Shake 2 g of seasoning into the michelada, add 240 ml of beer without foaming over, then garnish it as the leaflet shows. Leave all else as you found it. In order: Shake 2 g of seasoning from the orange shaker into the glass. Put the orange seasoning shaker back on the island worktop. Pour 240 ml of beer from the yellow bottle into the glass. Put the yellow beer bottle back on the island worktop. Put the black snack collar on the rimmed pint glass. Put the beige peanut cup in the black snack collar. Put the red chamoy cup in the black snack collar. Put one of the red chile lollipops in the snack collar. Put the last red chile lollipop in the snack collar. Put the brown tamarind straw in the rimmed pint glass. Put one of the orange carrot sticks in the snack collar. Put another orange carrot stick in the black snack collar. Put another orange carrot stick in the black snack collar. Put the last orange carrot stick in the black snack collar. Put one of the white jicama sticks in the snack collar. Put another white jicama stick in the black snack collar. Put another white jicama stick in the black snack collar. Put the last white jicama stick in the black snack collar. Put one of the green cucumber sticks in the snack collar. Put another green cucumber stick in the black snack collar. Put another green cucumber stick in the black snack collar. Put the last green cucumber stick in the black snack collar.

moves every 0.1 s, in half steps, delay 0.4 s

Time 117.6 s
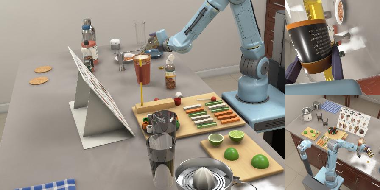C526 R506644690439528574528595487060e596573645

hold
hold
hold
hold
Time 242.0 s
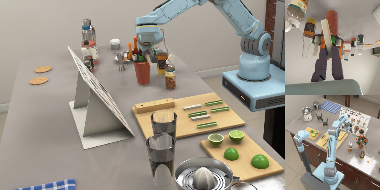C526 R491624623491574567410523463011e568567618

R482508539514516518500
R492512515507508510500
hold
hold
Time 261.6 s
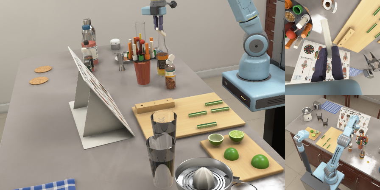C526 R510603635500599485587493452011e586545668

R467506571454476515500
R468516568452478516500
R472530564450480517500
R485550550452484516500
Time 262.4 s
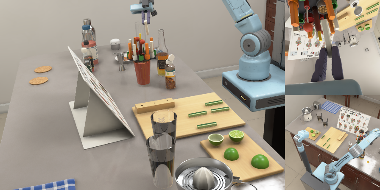C526 R498610664496567426600496491011e579558704

hold
hold
hold
R501508497502500499500
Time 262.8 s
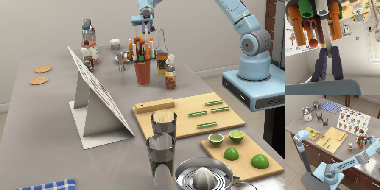C526 R498619666498555417600500497011e576567715

R501514497503500496500
R499518498
R500520500
R501524502
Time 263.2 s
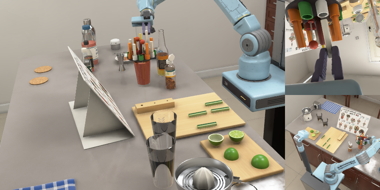C526 R499620665498556417600499497011e576567715

R500524500
R500514500
R500504500
hold
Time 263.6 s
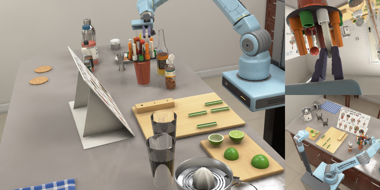C526 R499624665499556417600498497011e575568716

hold
R500500500500500500510
R502500499500500500506
hold
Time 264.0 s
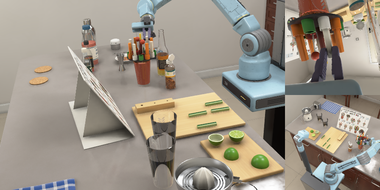C526 R499626665499556417600498497011e574569717

hold
hold
R503500501
hold
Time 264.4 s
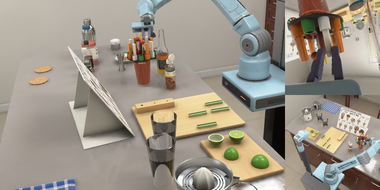C526 R499626665499556417600498497017e575569717

hold
hold
R500484500
R502468499502500499500
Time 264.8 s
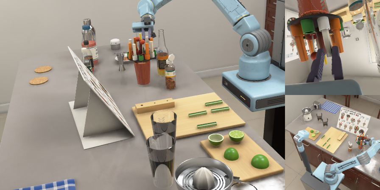C526 R499626665499556417600498497017e575569717

R506462495507504496500
R511464486514508493500
R522468473525514487500
R534476465533520481500
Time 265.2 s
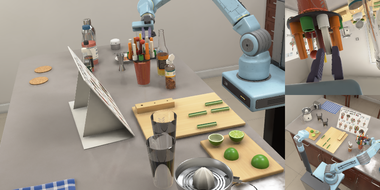C526 R499621665499557418600497497017e576567716

R542488458535524480500
R545504457533524481500
R545530452531526482500
R540550446530528484500
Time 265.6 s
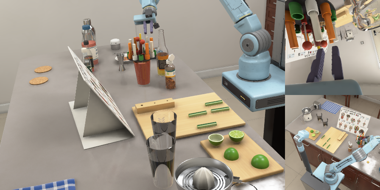C526 R505616659497572431598488483017e582556703

R537546432531530486500
R536530416532532488500
R531524403530532489500
R525528400527530486500
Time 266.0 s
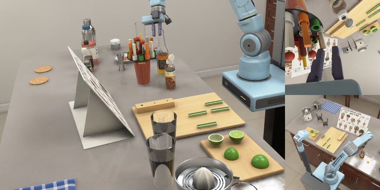C526 R514623648495587451590482460017e589547686

R525540404526528480500
R532550409527530475500
R543556413528528467500
R552556417526526464500
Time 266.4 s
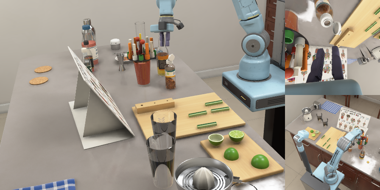C526 R520628630494595470578485439017e591543670

R557550419525526462500
R563544416527524461500
R564544415527522461500e438550435
R565544417525520460500e439554435
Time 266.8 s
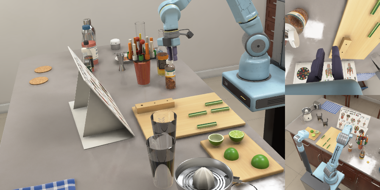C526 R528640612512599489560484422017e579548658

R566544419525520460500e445558429
R568546418525518462500
R565550426527518461500
R557552437527516461500
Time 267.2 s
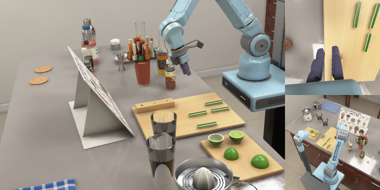C526 R543650592543590505539486409017e566558643

R537550458522512468500
R519542481514508479500
R508524498506506490500
hold
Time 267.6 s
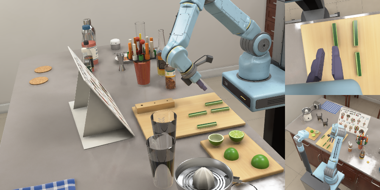C526 R555659578565575514526496403017e556574627

R500500500500500500500
hold
hold
R496516509500498500500
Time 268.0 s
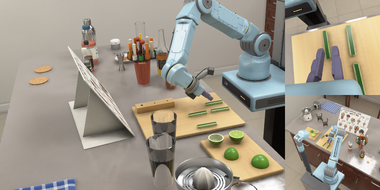C526 R558665575573567516521500402017e552581623

R490530516500496500500
R490538512
R496534505500500500492
R497522504
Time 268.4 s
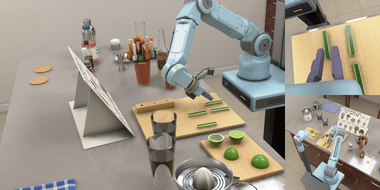C526 R557667577572567517522500403017e551581622

hold
R498504505499500503495
hold
R499504503
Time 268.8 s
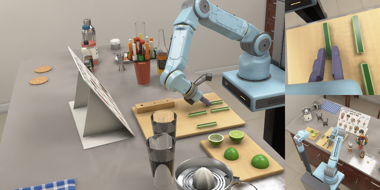C526 R556672578573567517523500403012e549585622

R498504501500500500504
hold
hold
hold
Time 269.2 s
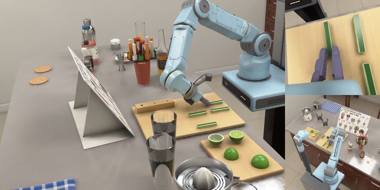C526 R556672578572567517523500403011e549585622

hold
R499482503501500502500
R492458506502502508500
R475438522501508524500
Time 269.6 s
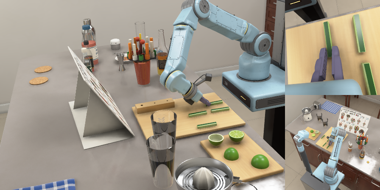C526 R556672578572567517523500403011e549585622

R458432540502512539500
R443436556503514546500
R435442562503516546500
R431448567503516546500
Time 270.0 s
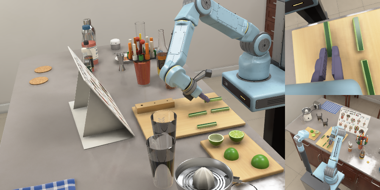C526 R553665580567573515520502402011e554577625

R430448570503514546500
R430448570503514546500
R429448568505516545500
R429448568505516545500
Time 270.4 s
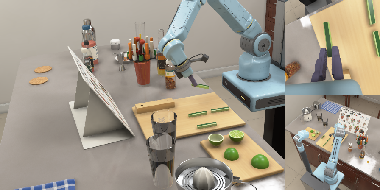C526 R538651595536593511505510401011e567560635

R431448567505516545500
R430446570503516546500
R434444572502516544500
R443442577504514543500
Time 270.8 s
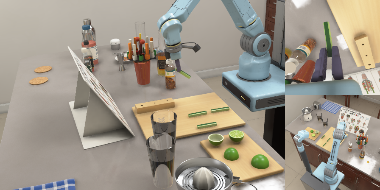C526 R525641608509599511492512401011e578551643

R454442582507516544500
R476446589508514541500
R492450594506514537500
R491458597506514537500
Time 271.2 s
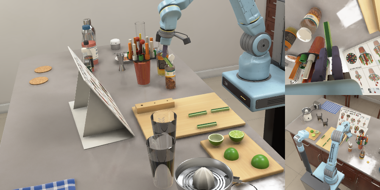C526 R511629624478597515477509403011e588545648

R484470587507512539500
R477492557506508533500
R477510525503506523500
R485512506
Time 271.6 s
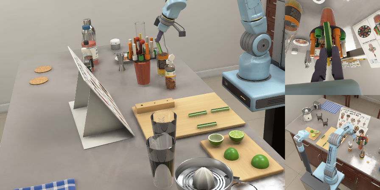C526 R507618647450583524463504407011e601540654

R496506500
hold
hold
hold
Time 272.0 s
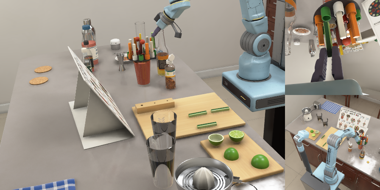C526 R504619652440575527459501409011e603540655

hold
R501508497501500502500
R503516496
R504520498
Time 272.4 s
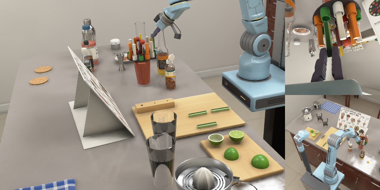C526 R504619652440575528459501409011e602540655

R502520499
R500522500
R500522500
R500514500
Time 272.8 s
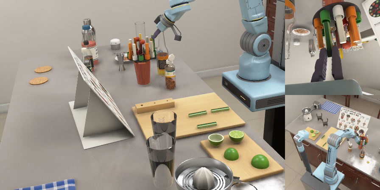C526 R504622652439574528459501409011e602540654

R500506500
hold
hold
R500500500500500500510
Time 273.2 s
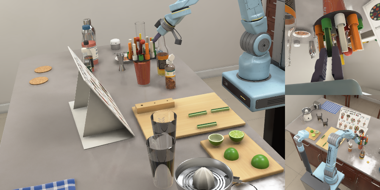C526 R504626652439574528459501409011e599541653

R500500500500500500506
hold
hold
R499500498
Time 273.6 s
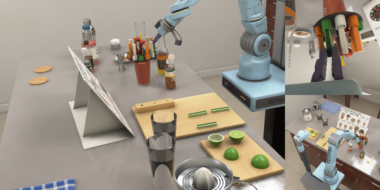C526 R504626652439574528459501409015e599541653

hold
R498500496
hold
hold
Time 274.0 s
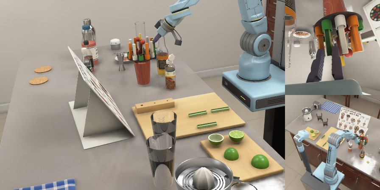C526 R504626652439574528459501409017e599541653

hold
R512484494
R528468484499500498500
R540472464498496483500e529492517
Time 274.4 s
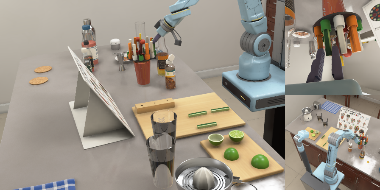C526 R504626652439574528459501409017e599541653

R542488442497490468500
R539510419497486459500
R539530401495484455500
R534544395494484454500
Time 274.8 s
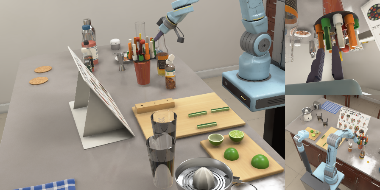C526 R510621646445579526461503408017e604540655

R528548398495486455500
R530548397497486454500
R532548396497484454500
R529548399496486457500
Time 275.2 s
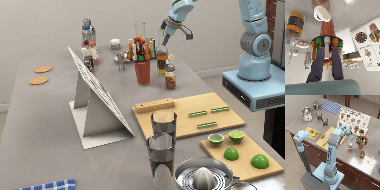C526 R518627626471594518474510404017e598542651

R530546401494486458500
R530546401496486457500
R530546401496486457500
R531546399495486455500e422574448
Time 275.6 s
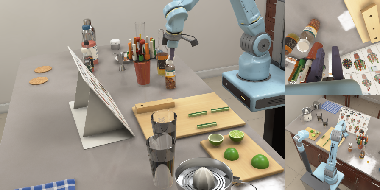C526 R524637604501599514488514402017e583549642

R530546401496486457500
R527546405496486457500
R529546404495486455500
R527550408494486454500
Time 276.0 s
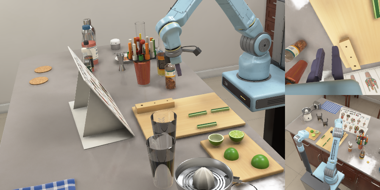C526 R531646582531594512503512401017e567562631

R524554416494486454500
R519554441496488462500
R509550470497492472500
R501532493499496485500
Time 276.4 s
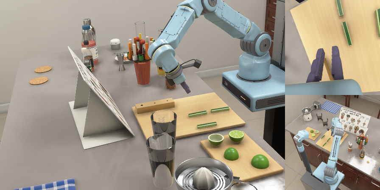C526 R536656561559579514517505402017e553584616

hold
R500502500
hold
R500502500
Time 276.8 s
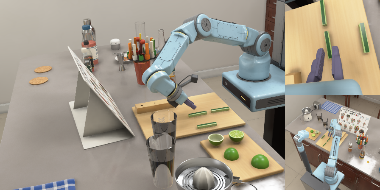C526 R538664555572568516522500402017e548603608

R497512504500498500500
R494526510
R494536510500498500500
R496538505498498501492
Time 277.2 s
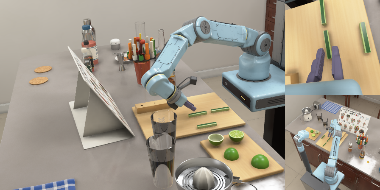C526 R538664555572568516522500402017e548603608

R496526502
R496512505
R498502505501500502495
hold
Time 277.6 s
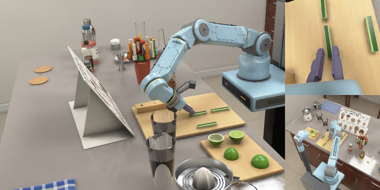C526 R537671557571568517524500403017e546606607

hold
R499478503498500501504
R498452510496498505500
R495432534489492513500
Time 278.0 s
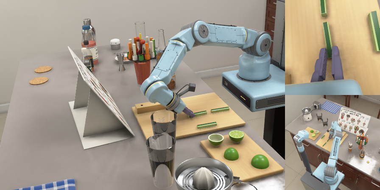C526 R536672557571568517524500403011e546607608

R494428559481484519500
R493430578476482524500e523384587
R493438587476482524500
R491444592478484523500
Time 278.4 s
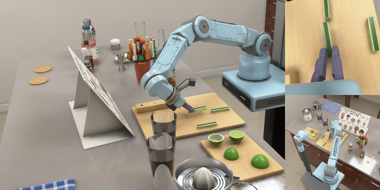C526 R536662562566574516528495404011e547597612

R492446594478484523500
R492446594478484523500
R490448595478484523500
R488448594480484522500
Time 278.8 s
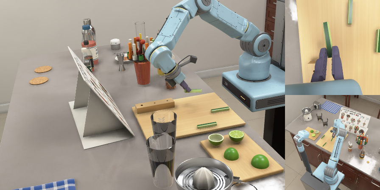C526 R535651579552585510540486410011e554574631

R489448593480484522500
R488450594478484523500
R487450597478484523500
R484452596480484522500
